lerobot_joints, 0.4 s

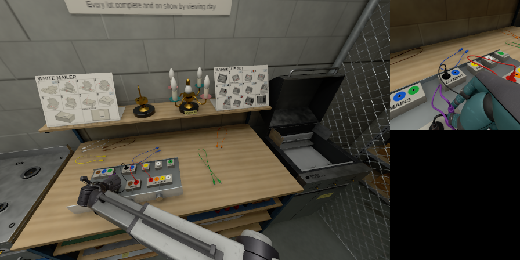R joints -54 82 172 -44 -66 133, 593 526 80, 42 43 -80, 60 -79 -11, 0, tips 12 41 123, 17 61 122, 7 34 73, -8 29 67, -17 31 59. Torso joints 692. Base. Camera 38 153 825, 77 -18 -61, -23 -97 0
{"j1.pos": -53.6, "j2.pos": 82.2, "j3.pos": 171.6, "j4.pos": -44.3, "j5.pos": -66.4, "j6.pos": 133.1, "grip.pos": 0, "thumb_x.pos": 12.3, "thumb_y.pos": 41.0, "thumb_z.pos": 122.8, "index_x.pos": 16.7, "index_y.pos": 61.3, "index_z.pos": 122.1, "middle_x.pos": 6.6, "middle_y.pos": 33.6, "middle_z.pos": 72.6, "ring_x.pos": -8.1, "ring_y.pos": 29.3, "ring_z.pos": 66.6, "little_x.pos": -17.2, "little_y.pos": 30.6, "little_z.pos": 59.0, "t1.pos": 692.4, "forward.pos": 0.0, "left.pos": 0.0, "turn_left.pos": 0.0}

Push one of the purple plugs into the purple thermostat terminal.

{"j1.pos": -53.7, "j2.pos": 81.3, "j3.pos": 173.3, "j4.pos": -44.6, "j5.pos": -65.7, "j6.pos": 133.8, "grip.pos": 0, "thumb_x.pos": 17.2, "thumb_y.pos": 62.5, "thumb_z.pos": 113.0, "index_x.pos": 18.4, "index_y.pos": 44.7, "index_z.pos": 117.3, "middle_x.pos": 6.7, "middle_y.pos": 32.6, "middle_z.pos": 70.4, "ring_x.pos": -8.2, "ring_y.pos": 29.4, "ring_z.pos": 63.4, "little_x.pos": -16.3, "little_y.pos": 30.6, "little_z.pos": 57.4, "t1.pos": 692.4, "forward.pos": 0.2, "left.pos": 0.0, "turn_left.pos": 0.0}
